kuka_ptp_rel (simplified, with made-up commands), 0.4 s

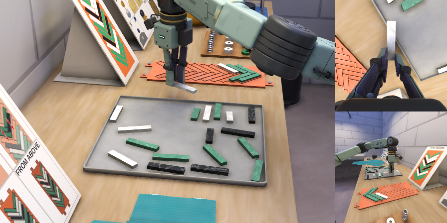R joints -44 111 82 95 66 94 -23, 727 -75 61, -1 -4 -100, 52 85 -4, 14. Torso joints 544. Base. Camera 564 1111 586, 13 -88 -46, -99 -15 1

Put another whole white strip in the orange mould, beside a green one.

PTP_REL {A1 0.85, A2 -1.29, A3 -5.22, A4 12.15, A5 1.28, A6 -2.71, A7 -50.62}
GRIP(0.5)
